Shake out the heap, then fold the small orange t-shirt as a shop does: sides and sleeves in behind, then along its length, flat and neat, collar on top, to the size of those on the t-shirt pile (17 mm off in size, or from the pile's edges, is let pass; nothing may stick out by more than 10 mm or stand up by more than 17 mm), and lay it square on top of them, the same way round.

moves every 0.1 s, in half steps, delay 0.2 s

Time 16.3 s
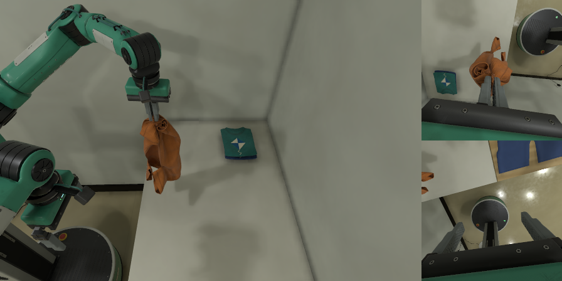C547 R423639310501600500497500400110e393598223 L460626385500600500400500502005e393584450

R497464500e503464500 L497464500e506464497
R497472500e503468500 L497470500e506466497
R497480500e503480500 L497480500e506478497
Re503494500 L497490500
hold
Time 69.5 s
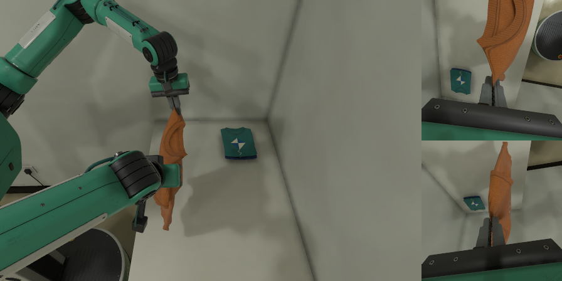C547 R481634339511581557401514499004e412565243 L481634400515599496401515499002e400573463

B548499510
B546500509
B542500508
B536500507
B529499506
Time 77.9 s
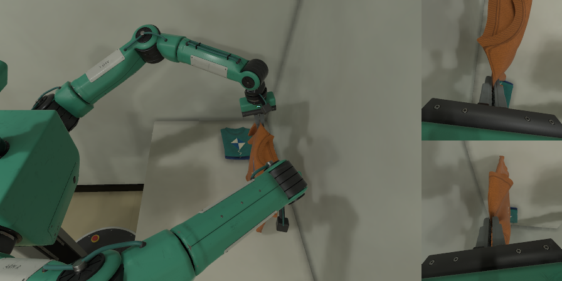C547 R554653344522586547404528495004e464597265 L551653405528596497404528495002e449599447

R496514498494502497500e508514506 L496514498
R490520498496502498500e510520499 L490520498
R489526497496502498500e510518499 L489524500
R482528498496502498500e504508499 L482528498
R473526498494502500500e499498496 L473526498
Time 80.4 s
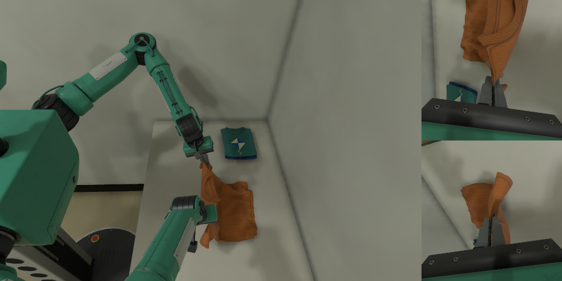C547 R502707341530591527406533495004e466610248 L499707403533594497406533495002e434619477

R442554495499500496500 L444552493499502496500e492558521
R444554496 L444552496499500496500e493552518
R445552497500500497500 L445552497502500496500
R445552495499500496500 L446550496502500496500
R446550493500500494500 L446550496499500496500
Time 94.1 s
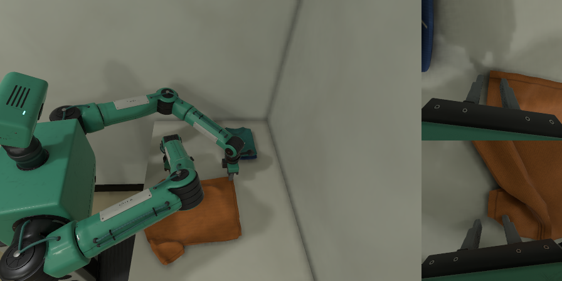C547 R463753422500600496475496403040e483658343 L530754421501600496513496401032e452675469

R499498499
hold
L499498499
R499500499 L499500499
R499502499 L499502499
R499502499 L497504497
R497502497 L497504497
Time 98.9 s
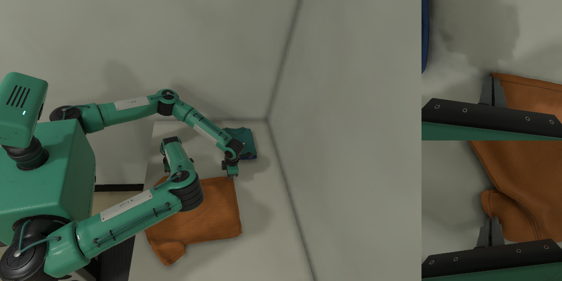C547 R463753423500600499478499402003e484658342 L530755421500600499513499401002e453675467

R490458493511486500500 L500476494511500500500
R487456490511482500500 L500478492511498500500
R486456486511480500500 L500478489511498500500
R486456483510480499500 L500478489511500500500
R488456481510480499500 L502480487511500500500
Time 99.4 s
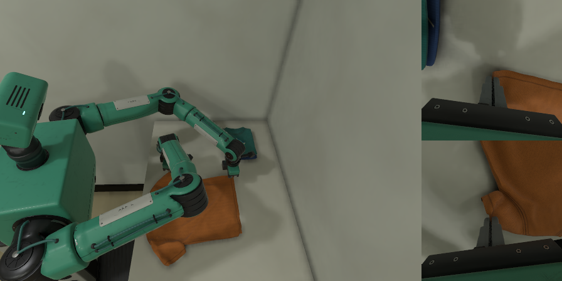C547 R460742420499600509493509401003e487651334 L530750419500600508514508401002e455671464

R489458477511482500500 L500482486511500500500
R492460472511484500500 L500482483511500500500
R492462466510484499500 L500482483511498500500
R494466462510486499500 L502484482511498500500
R498472460508490500500e513484444 L502488482511500500500
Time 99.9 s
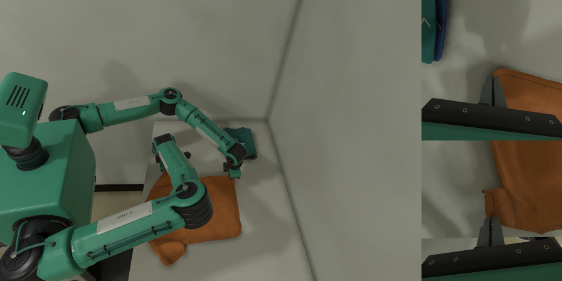C547 R458731414498598519510519402002e491645323 L531745415499598518514518403002e458668459

R501478458508496500500e510488446 L500490480510500499500
R502482456510498502500e511494439 L500492480510500499500
R505484453508498503500 L500492480508500500500
R507490452507500502500 L502494479508500500500
R507496452508500500500 L502496479508500500500
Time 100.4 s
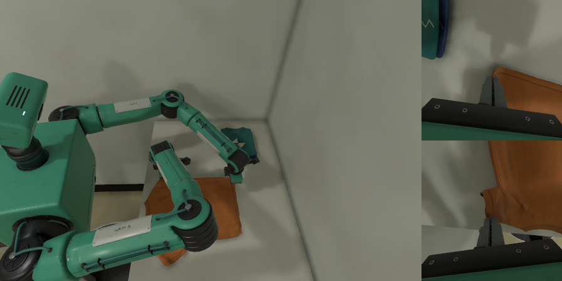C547 R458725403496596527515527405002e493641307 L532743410499596527515527405002e461666452

R505500453508500500500 L502498479508502500500e514494462
R504502452507500502500 L500498480510502499500e514494462
R504504452508500503500 L500498480510500499500
R505508453510500502500 L500502480508500500500
R505514456508500500500 L502504482508500500500
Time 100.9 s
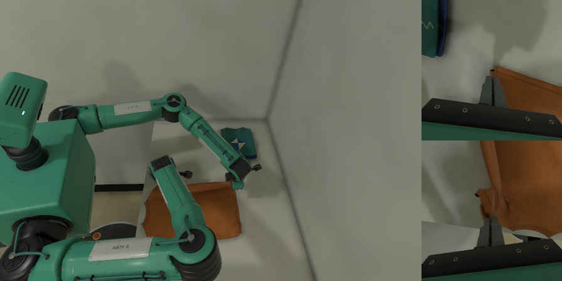C547 R460725390495594534514535407002e495643289 L533743404500594535514535407002e464665443

R505518456507500502500 L500506483508500500500
R504522458507500502500 L500506483508500500500
R504526460508500500500e493524446 L500508483510502499500
R504530463508500500500 L500510486510502499500
R504532466510500502500 L500510489508500500500
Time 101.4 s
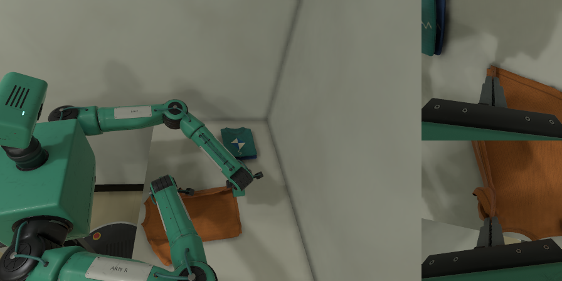C547 R462731378494591542514542410002e494649273 L533745399499590543513542410002e466667435

R504536469510500502500 L500510489508500500500
R502538470507500502500 L500514489508500500500
R501540475507500502500 L499514490508500500500
R502542479508500500500 L499514493510502499500
R500542483508500500500 L499514493508502500500
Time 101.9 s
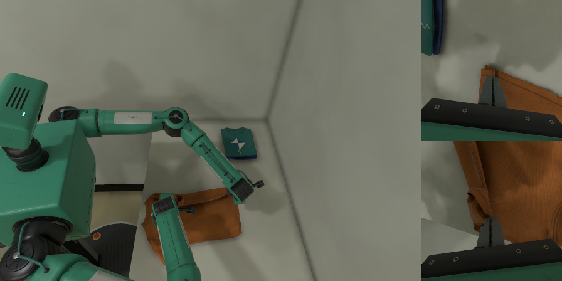C547 R464741369492587549513550414002e491659260 L534749396499587550513550414002e467670427

R500538486507500502500 L499512496507500499500
R500532492506500500500e495520489 L499510499504500499500
R499524496e497516494 L497508500504500499500
R497512497503500500500e497508494 L496504501503500500500
R497502500e499502496
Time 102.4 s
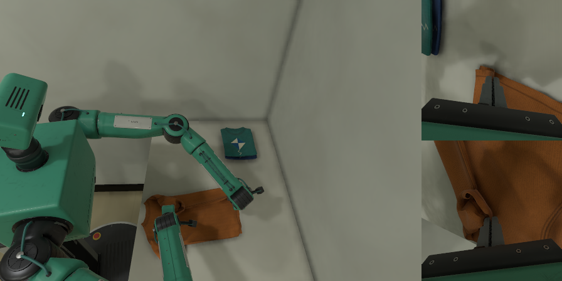C547 R464751365491584554513554417002e489667254 L534753395500583555513555417002e468673422

L499496501
hold
hold
hold
R497498503
R497498506 L496498504
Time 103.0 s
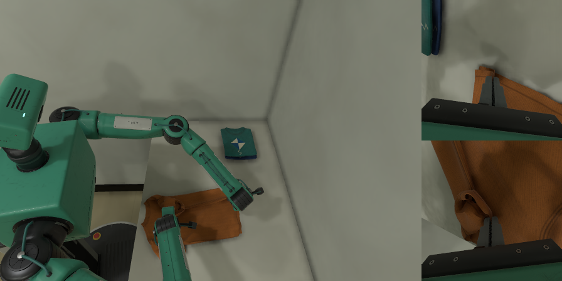C547 R464752365491583555513555418002e489668253 L534753395499583555512555417002e468674421

hold
hold
hold
hold
R497496503503502500500
R496492507506502500500
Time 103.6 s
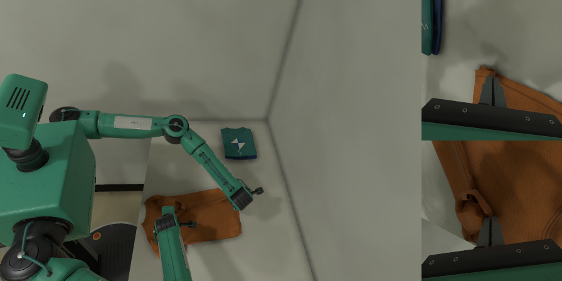C547 R464752366491583555513555418002e489668254 L534753395499583555512555417002e468674422

R496488510510500502500 L496496501
R496486510513500502500 L496494501503500500500
R494488511516500502500
R494490511516500502500
R495492513516502502500 L497498503
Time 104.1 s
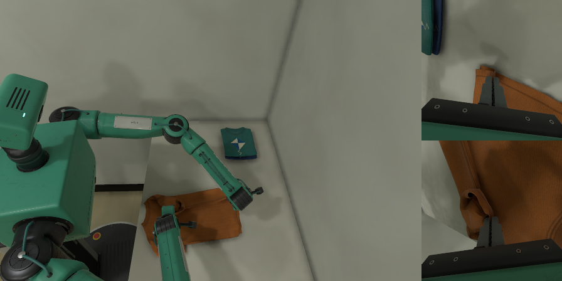C547 R464749368491579561512562422002e487671250 L534752395499583556512556418002e468673422

R495496513516502502500
R497496511517500503500 L497498503
R497496511517500503500 L497498503
R497498508513500502500
R497500506508500500500 L497500503
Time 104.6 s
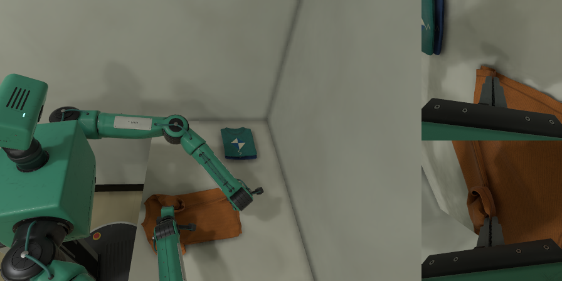C547 R463748370489568572510573432002e484677246 L534752395499583556512556418002e468673422

R498498504506500500500
R497498503 L497498503
hold
hold
hold
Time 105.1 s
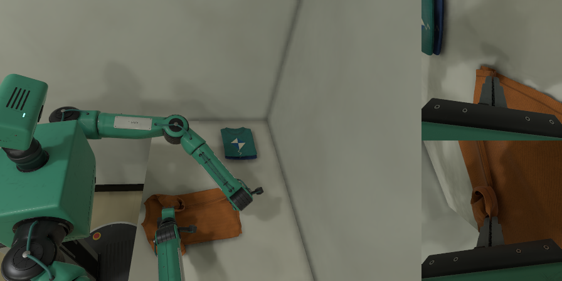C547 R463748371489564576509577437002e483679245 L534752396499583556512556418002e468673422

hold
R497490503493500498500 L497496503
R496480504489500497500 L497494503e499494496
R494472508484500498500 L496492504496500498500
R494466511480500497500 L496490504494500500500
R493464518479498495500e530438552 L497490506494500500500
R492462521477500497500e530436563 L497490503493502498500
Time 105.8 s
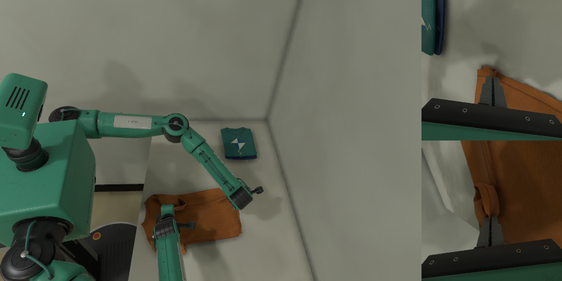C547 R463743372490571570510571430002e487672250 L534751396500583555513555417002e468671424

R492462527475500497500 L496488504493500498500
R491462534475500497500 L496488507492500500500
R491466539475500497500 L496490507492500500500
R492470544475500497500 L497490508492498500500
R492474547473498495500 L497490508490498501500
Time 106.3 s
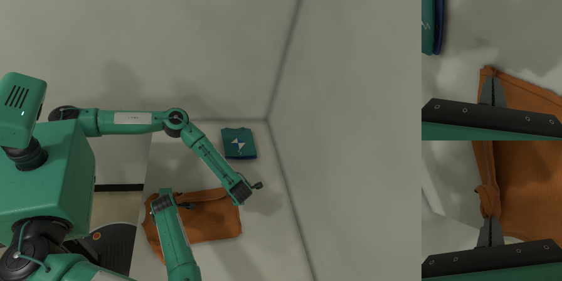C547 R462733379492585553512553416002e494655270 L533749397500587549512549414002e467669429

R490476548470498495500 L496490507489500500500
R489482549469500494500 L496490507490500498500
R489490549469500494500e491462612 L496492507490500498500
R490496548470500495500e485472609 L496492507492500500500
R492502544470500495500 L497492508492500500500
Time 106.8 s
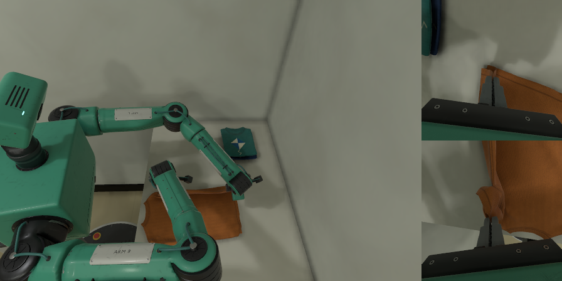C547 R460728392496596528514529405002e494642300 L533747399500591541513541410002e466668436

R492506541470500495500 L497492506492500500500
R493510539470500495500 L496494507490498501500
R492512538475500497500 L497494506492500500500
R492512535480500497500 L498494507492500500500
R495514530483500497500 L497494506492500500500
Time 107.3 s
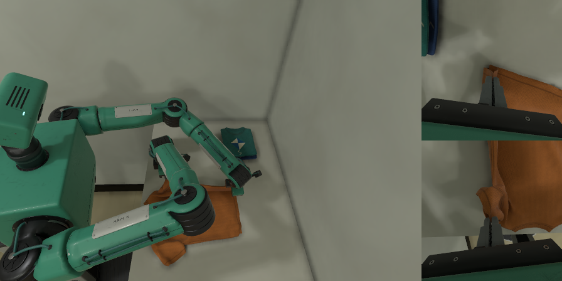C547 R458729404500600500515500401002e489640326 L533745401500594533514533407002e464667442

R495516524486500497500 L496496504494500500500
R497514517489500497500 L497498503497500500500
R497510511492500497500 L499498501497500500500
R498504504496500498500
hold
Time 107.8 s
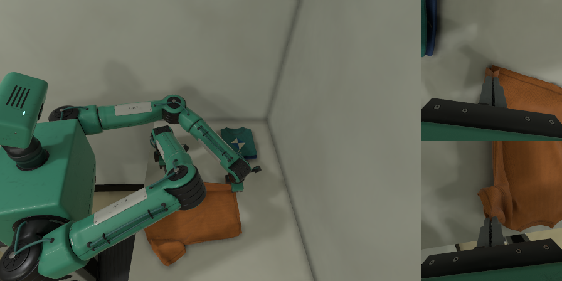C547 R457733411502599486514486402002e484643339 L533745403500596528514528405002e463667446

hold
hold
hold
R500500497
R500500494 L499496496
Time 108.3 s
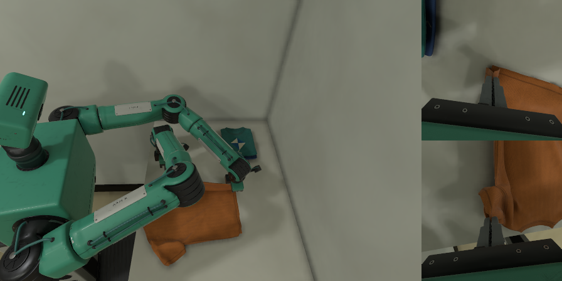C547 R457734412503599485514485402002e483644339 L533745403500596528514527405002e463667446

hold
hold
hold
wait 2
R499498499
hold
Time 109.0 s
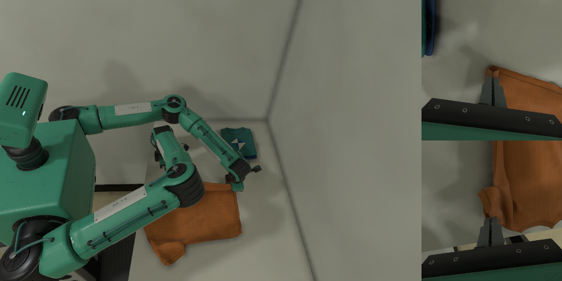C547 R457734411503599485514485402002e484644339 L533744402500596528514527405002e463667446

hold
R503496494504500502500
R507496490508500503500
R510496485513500502500 L499500496503498500500
R513494479516500502500
R513492476517498503500 L499500496503500500500
R512490472518498505500 L499500496503500500500
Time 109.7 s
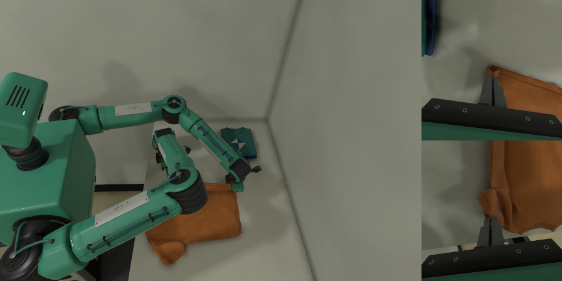C547 R460733409501600494514494401002e487643331 L533745402500596529514528405002e464667445

R509490469518500505500e520494434 L499500496506500500500
R509490466518502502500e518496433 L500500494507500499500
R508492465518500502500e519500427 L499498493507500499500
R505494462520500503500 L499498493506500500500
R507498461517500503500 L499500493508500500500
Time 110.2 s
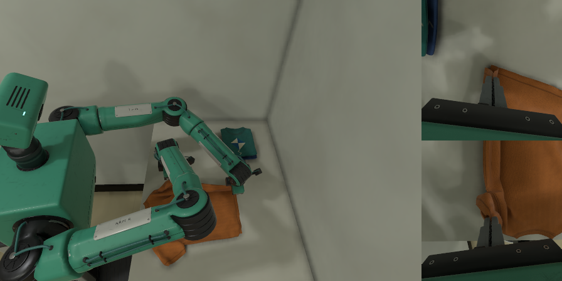C547 R463731400498599511515511402002e492642313 L533745401500594534514533407002e465667441

R505502462517500503500 L499502493508500500500
R504504463520500503500 L499504493508502500500
R504506463520500503500 L499504493508502500500
R504510463518500502500 L500504492510500499500
R504514463518500502500 L500504492510500499500
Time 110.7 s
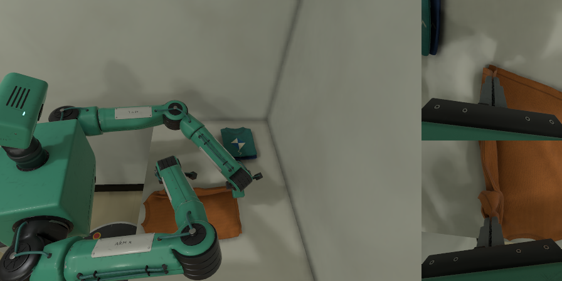C547 R465732390495596528515529405002e495645293 L533746399500591541513540409002e466668436

R504516466517502503500 L499504493511500500500
R502518468518502505500 L499504493511500500500
R501522469518500502500 L499506496508500500500e503506472
R502524470517500500500e491534439 L497506494507502499500
R502526473516500502500e490532443 L499506496507502499500
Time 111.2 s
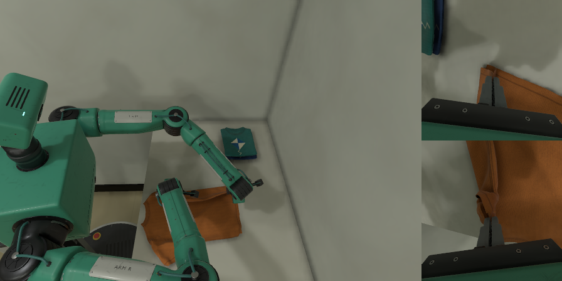C547 R466737380493589544513545412002e495654274 L534748397500587549513549414002e467670429

R502528476517500503500 L499508496508500500500
R500530477514500503500 L499508496507500502500
R502528479513500502500 L500506497506500500500
R502528484513500502500 L499506499504500499500
R500526489510500502500 L497506500504500499500
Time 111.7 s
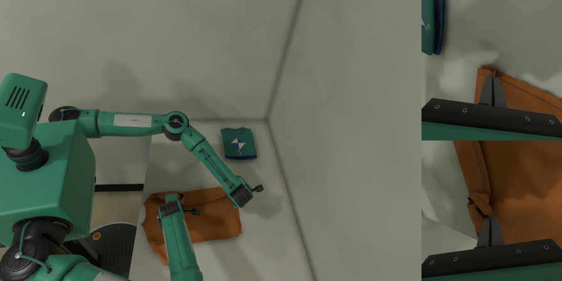C547 R467745373491582556512557419002e491664259 L534751395500584554513554417002e468671423

R497522491508500500500 L497506500503500500500
R497516494 L497504500501500501500
R499508499503500500500
R499500501
hold
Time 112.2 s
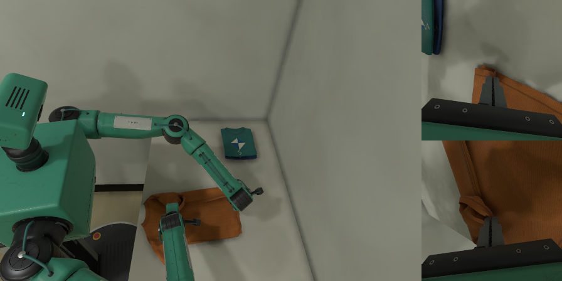C547 R468751371490578562512562423002e489670254 L534753395499583556512556418002e468673421

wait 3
R497498503 L497498503
R496498504 L496498504
hold
hold
L499498501
